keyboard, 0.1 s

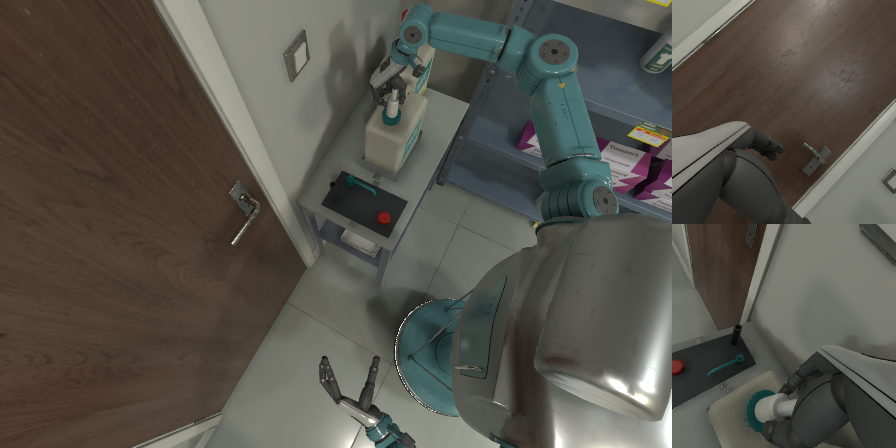R 107 807 660, 33 94 -13, -93 34 13, 16, tips 14 25 124, 15 68 125, 7 44 63. L -20 869 -11, -1 -7 100, 99 12 2, 96, tips 15 12 123, 21 -106 124, 4 -106 125. Base. Camera 1131, -6 93 35, 100 6 0

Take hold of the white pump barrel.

R> e12 x15
